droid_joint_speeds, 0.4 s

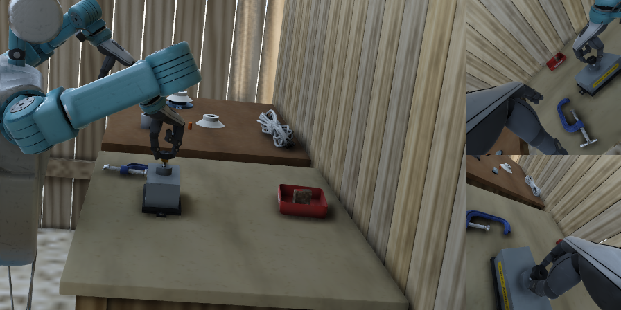R joints 133 27 -108 124 -106 68 -90, 463 -47 1008, 1 0 -100, 97 22 1, 18, tips 16 23 124, 15 66 126, 7 45 62. L joints 111 61 -58 130 92 -93 48, 419 209 1114, 0 0 -100, -93 36 0, 96, tips 15 13 123, 21 -105 124, 4 -106 126. Torso joints 232. Camera -271 -1765 1511, 46 85 -25, 89 -44 11

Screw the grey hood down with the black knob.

[-0.04, 0.00, -0.03, 0.02, -0.06, -0.01, 0.04, 0.97, 0.000, 0.000, 0.000, 0.000, 0.000, 0.000, 0.000, 0.000, 0.000, 0.00, 0.00, 0.00, 0.00, 0.00, 0.00, 0.00, 0.00, 0.000, 0.000, 0.000, 0.000, 0.000, 0.000, 0.000, 0.000, 0.000, 0.000]
